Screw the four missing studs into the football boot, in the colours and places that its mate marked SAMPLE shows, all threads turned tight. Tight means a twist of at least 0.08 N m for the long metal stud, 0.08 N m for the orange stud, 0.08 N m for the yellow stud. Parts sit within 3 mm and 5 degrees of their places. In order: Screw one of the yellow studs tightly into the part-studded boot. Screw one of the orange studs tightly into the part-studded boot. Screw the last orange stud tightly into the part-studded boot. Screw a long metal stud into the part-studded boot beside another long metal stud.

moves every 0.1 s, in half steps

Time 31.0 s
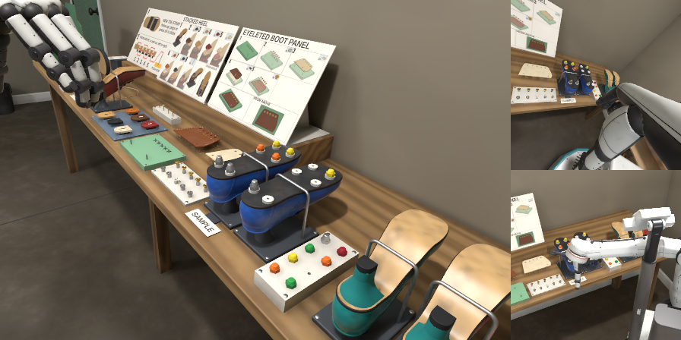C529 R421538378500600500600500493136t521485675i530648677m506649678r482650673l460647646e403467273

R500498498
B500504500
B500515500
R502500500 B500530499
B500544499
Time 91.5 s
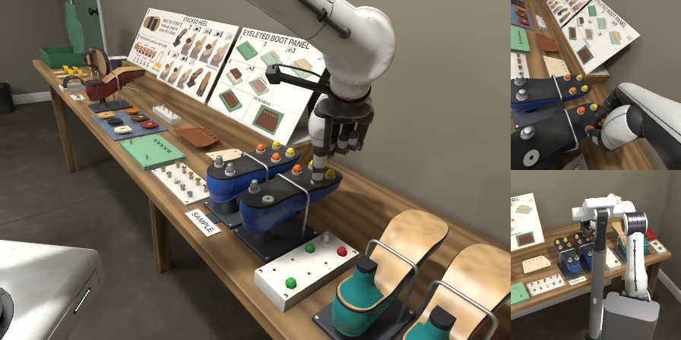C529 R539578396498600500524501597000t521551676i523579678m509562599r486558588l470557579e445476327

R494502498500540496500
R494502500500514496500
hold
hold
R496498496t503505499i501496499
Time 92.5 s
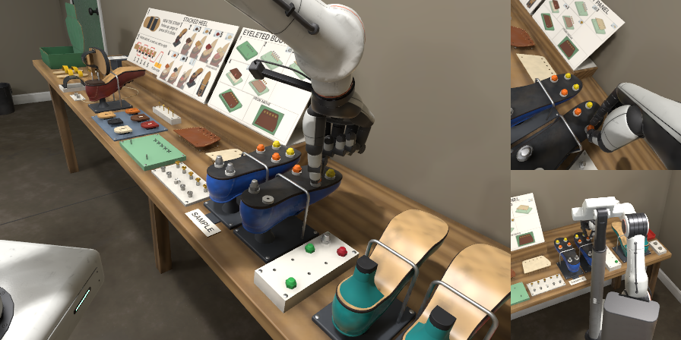C529 R539578396500600500547500588001t520550676i523581679m509562599r486558588l470557579e440474326

Rt499496500i499504500
R508502498t500499500i499504500
R522508501
R506508510i500503500m500500502r500500502l500499502
R469502521t501500500m500500503r500500503l500500502
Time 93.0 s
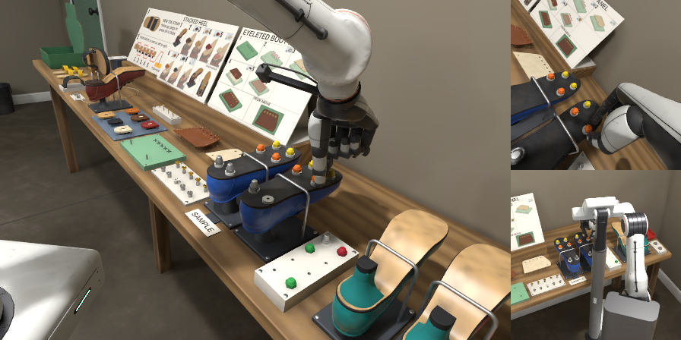C529 R541579397500600500547500588008t517544677i522585678m509562600r486558589l469556580e442475327

R456498508i500501500l500500502
R465496486t506505500m500500502r500500502l501500501
R501496470l501499501
R534496466t501501500m500500502r500499502l501499502
R543500484m500500502
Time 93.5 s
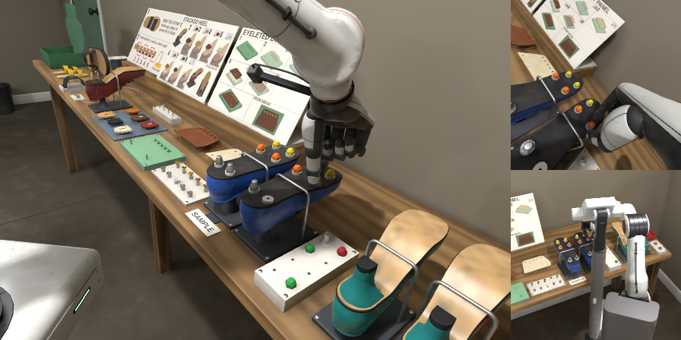C529 R540579393500600500547500588006t522548677i522589679m509562603r486557592l470555583e439474326

R530504509t499499500
R495504528
R460498532500500500500m500500501r500500501l500500501
R453494512
R467494486t506504499
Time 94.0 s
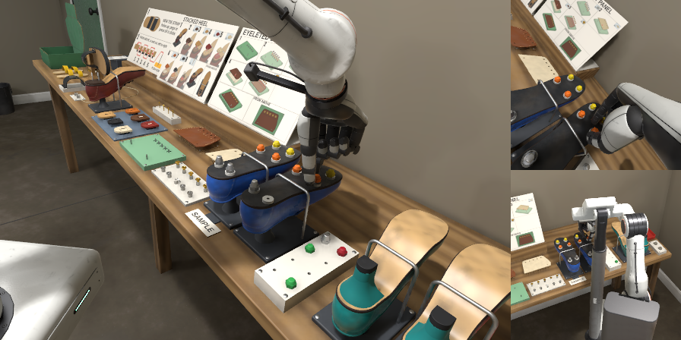C529 R536579397500600500547500588007t520546677i522586678m509562605r486557593l470555584e439474327

R502496468t503503499
R534498466t501501500
R543500486
R530504509
R495502528
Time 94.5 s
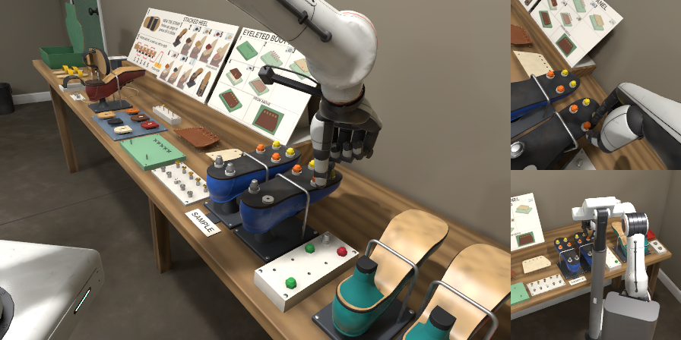C529 R542579394499600500547500588006t522547677i522586678m509562605r486557593l470555584e443475327

R463498530m500500501
R453496512
R465496486
R499496470t502503499
R534496466
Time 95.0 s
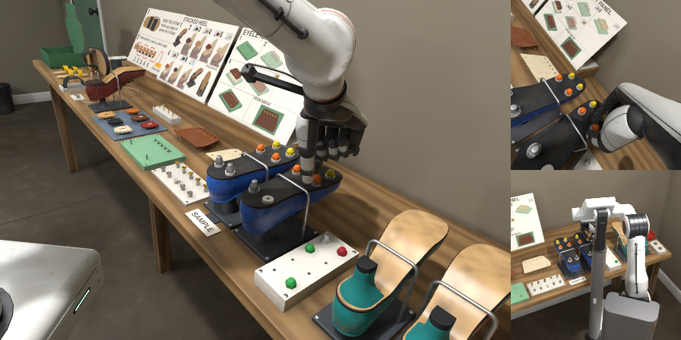C529 R537579395500600500547500588007t522547677i522589679m509562606r486557593l470555584e438473326

R543500484t500500499
R530504509t500499500
R497502528
R463498530
R453496510
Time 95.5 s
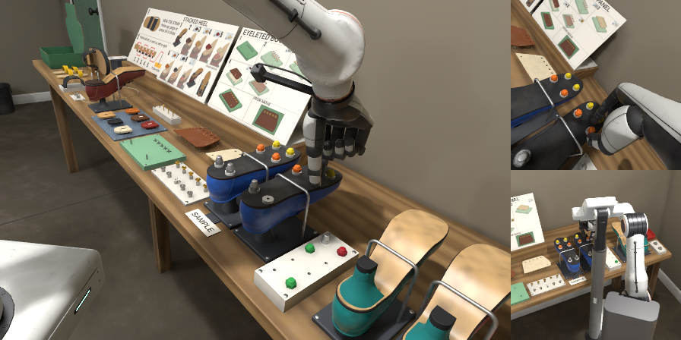C529 R539580397499600500547501588010t518543677i522586678m509562606r486557593l470555584e441475327

R467496486t504505500
R501496470
R534496466t500501500
R543500484
R532504510
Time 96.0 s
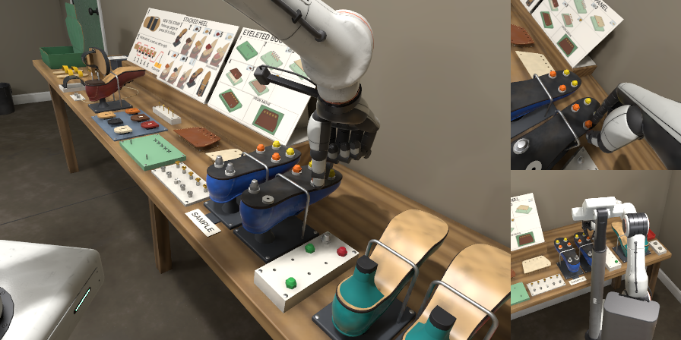C529 R541580393500600500547500588006t521547677i522587678m509562606r486557593l470555584e441475326

R497502528t500499500
R463498530
R451496512
R465496486t505504499
R502494468t502503499
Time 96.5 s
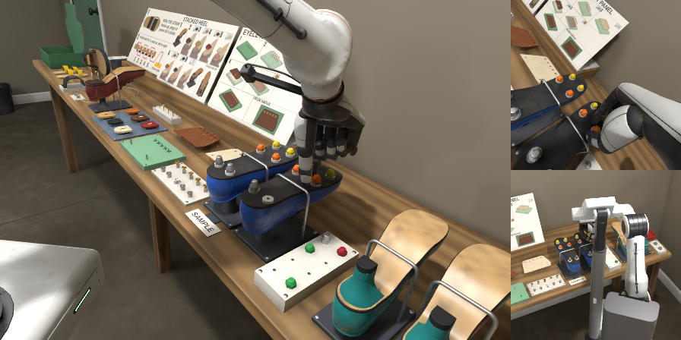C529 R535580396500600500547500588006t522546676i522586678m509562606r486557593l470555584e438473326

R536496466t500501500
R543500486
R530504509
R495502526
R463498530
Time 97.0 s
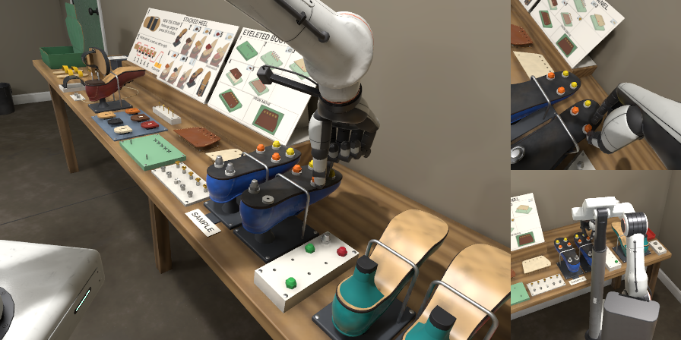C529 R541580397499600500547500588008t518544677i522586678m509562606r486557593l470555584e443475327

R453496512
R467496486t505504499
R502496468
R534496466
R539500474
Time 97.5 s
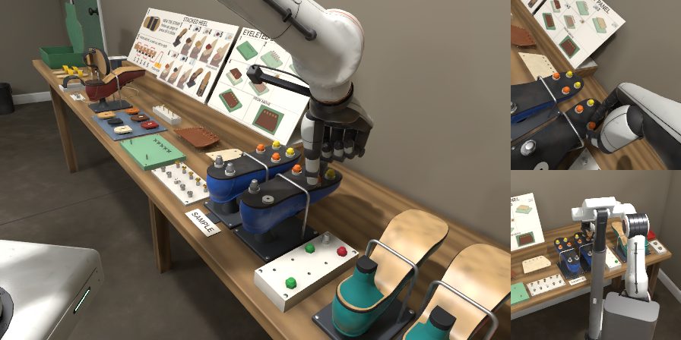C529 R539579393500600500547500588007t522547676i522589679m509562606r486557593l470555584e440474326

hold
Ri500497499
Rt499500500i499498499
hold
R504498508
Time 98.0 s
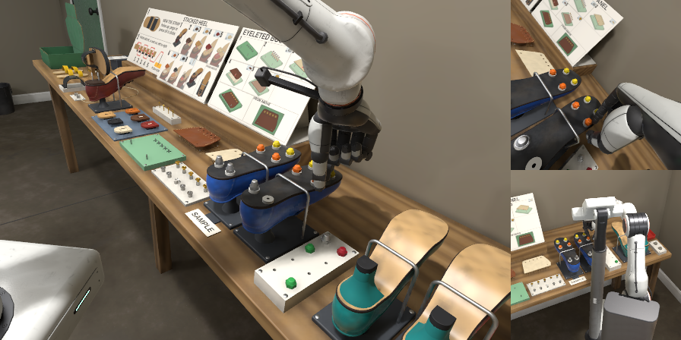C529 R541580392500600500547500588006t521547676i522586678m509562606r486557593l470555584e442475326

R509498522i500498500
R490498532i500499500
R463498530i500501500
R453496510i500501500
R467496484t506504500
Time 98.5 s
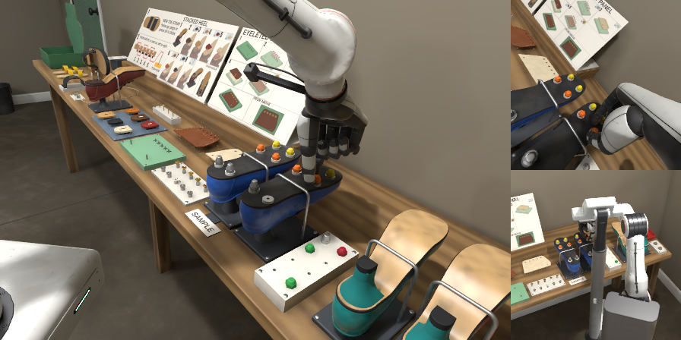C529 R536580397500600500547500588007t520546676i522585678m509562606r486557593l470555584e439474327

R502496468
R534496466t501501500
R543500484
R530506509t499500500
R495504528
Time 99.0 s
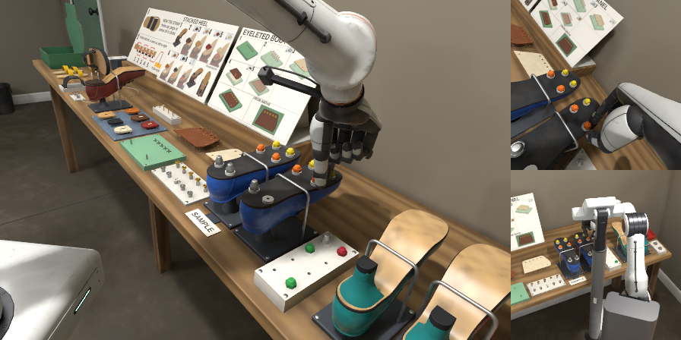C529 R542580395499600500547500588006t521547677i522586678m509562606r486557593l470555584e443475327

R463498530
R453494510
R467496486t505504499
R501496470
R536496466
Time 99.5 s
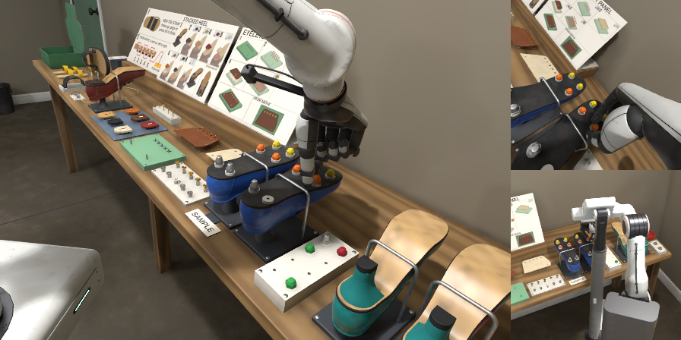C529 R536579395500600500547500588006t522547676i522587678m509562606r486557593l470555584e438473326

R543500484
R530504509t500499500
R495504528
R463498530
R453494510t501501500
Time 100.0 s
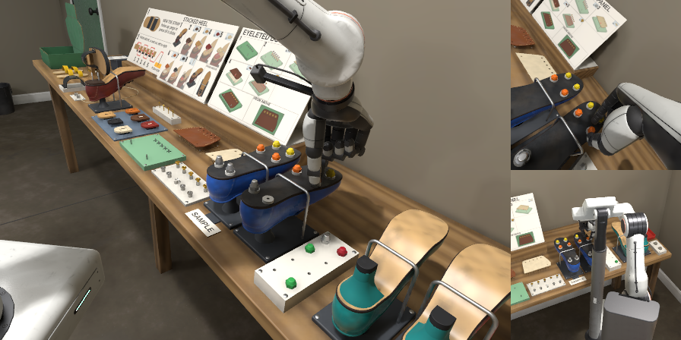C529 R537580398499600500547500588010t519543677i522586678m509562606r486557593l470555584e441475327

R467496486
R501496470t501503500
R536496466t501501500
R543500484
R530504509
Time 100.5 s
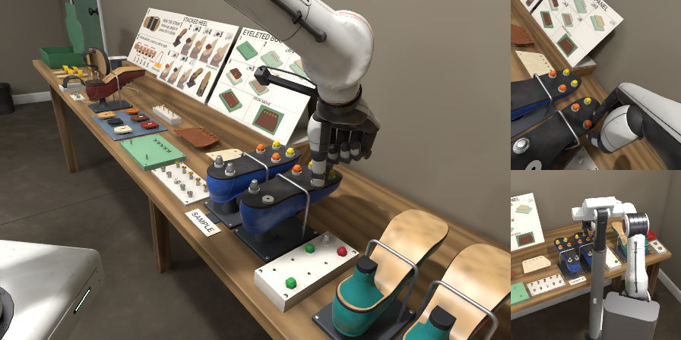C529 R541579393500600500547500588006t522547676i522587678m509562606r486557593l470555584e442475326

R495504528
R463498530
R453494510t501501500
R467496486t504504500
R501496470
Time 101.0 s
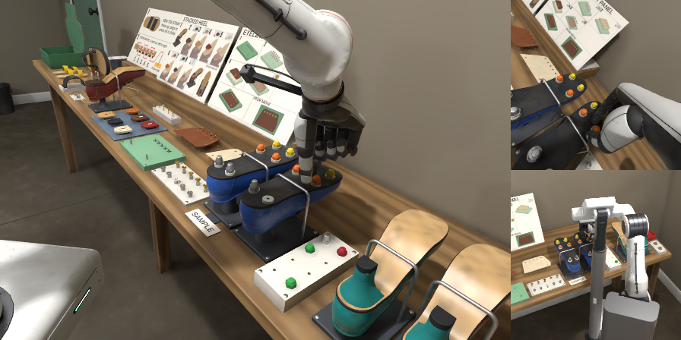C529 R535580396500600500547500588006t521547677i522586678m509562606r486557593l470555584e438473326

R536496466
R543500484
R530504509t500499500
R495504528
R463498530
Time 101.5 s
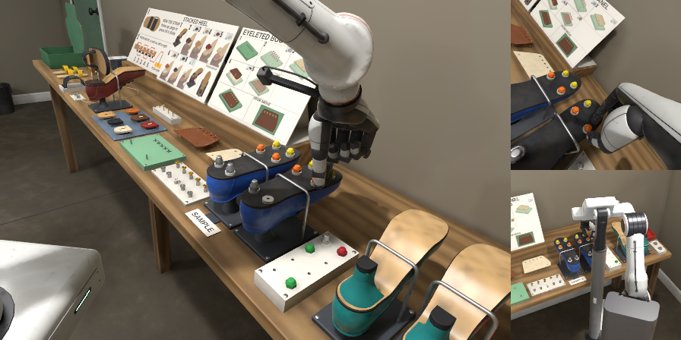C529 R541580396499600500547500588007t520546677i522586678m509562606r486557593l470555584e443475327

R453496512t501501500
R467496486t504504499
R502496468
R536496466t500501500
R543500486
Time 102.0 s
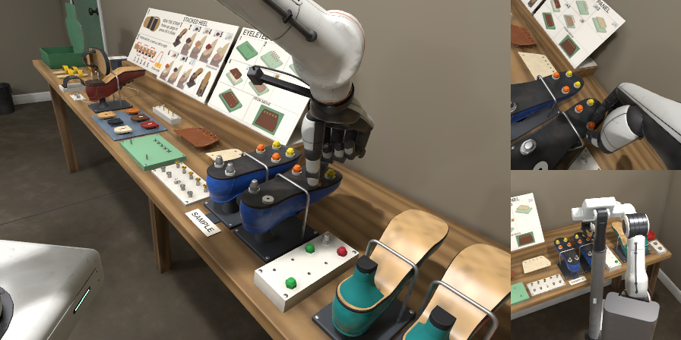C529 R540579393500600500547500588007t522547677i522589679m509562606r486557593l470555584e440474326

R530504509
R495502528i500498500
R463498530
R457496516
R476498497t505504499i500501500
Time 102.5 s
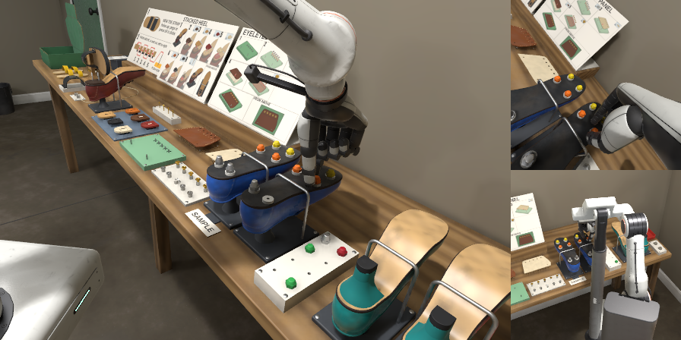C529 R536580398500600500547500588007t520546677i522585678m509562606r486557593l470555584e440474327

R501500486t504504499i500501500
R515502481t501501500
R515502487
Rt499499500
hold
hold
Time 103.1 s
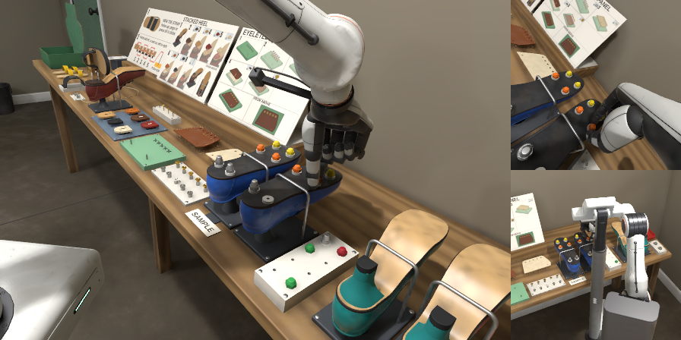C529 R539581395500600500547500588006t522547677i523586678m509562606r486557593l470555584e441474327

Rt499501500i499500500
Rt500505500i500496500
Rt500505500
Rt500505500i500495500
Rt500505498i501494498m500499499
Rt501514495i502486495m500499495r500501496l501501497
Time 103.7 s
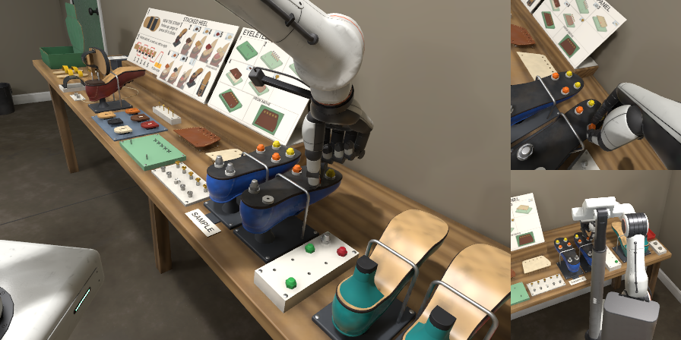C529 R539581395500600500547500588002t521550677i522584679m509562605r486557593l470555584e441474327

Rt502521492i504479492r500500496l501501496
R498500498500512500500t502522493i504478492m500500495r500500496
R498500498500530500500t502522493m500500495r500500496l501501496
R498500498498540500500r500500496
R498500498498540498500m500500496r500501496l501501497
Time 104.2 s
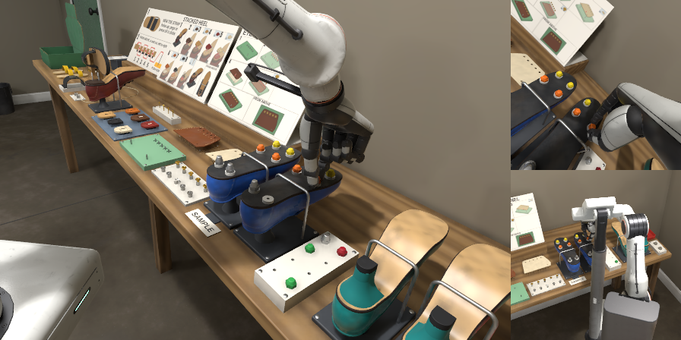C529 R539581395499600500565501576000t520551676i523583678m509562597r486557587l470557578e438473326

R498500498498540498500m500500496r499501496l500501497
R498500498498540498500
R498500498498536498500t504521493m500500496r499501496l500501497
R498500498500534498500m500500496r500501496l500501497
R498500498500534500500
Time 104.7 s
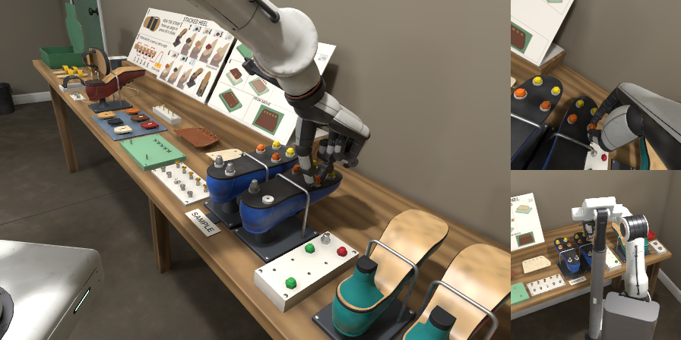C529 R538581395499600501587500549000t519551676i524583678m509562591r486559581l469559573e433471327

R498500498498534500500t506522493m500501497r500502498l500501498
R498500498498536500500
R498500496498540498500
R498500496498542500500
R498500498498544500500
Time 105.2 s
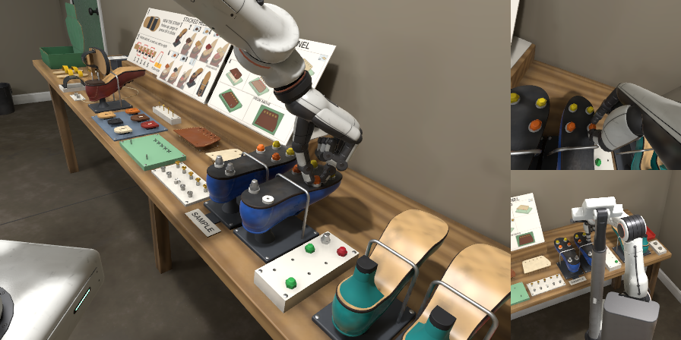C529 R538581396499600501599501516000t518551676i524583678m509563589r486560580l469560572e431472329

R500500498498546500500t508521493m500501500r499501499
R498500496496562500500
R498500496496580500500t510522492
R498500496498564498500
R498500496498530500500t514522493
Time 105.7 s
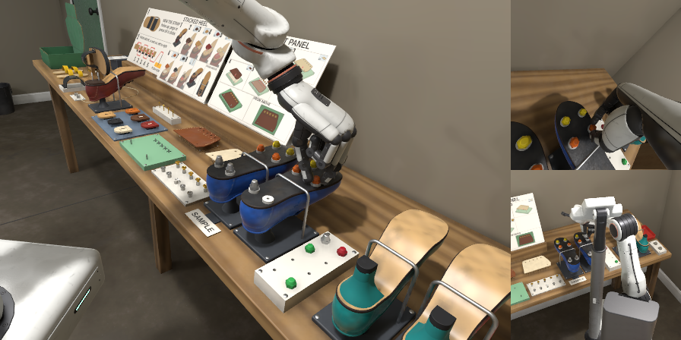C529 R539581396501600501593500464001t513551676i525582678m509564589r485561579l469560572e435475337

hold
R496500494t517523493i501481493
Rt516521494i502483494
R496498494t507509498i500492497
R496494494t499500500i501500500
R496486496t499499500i499501500
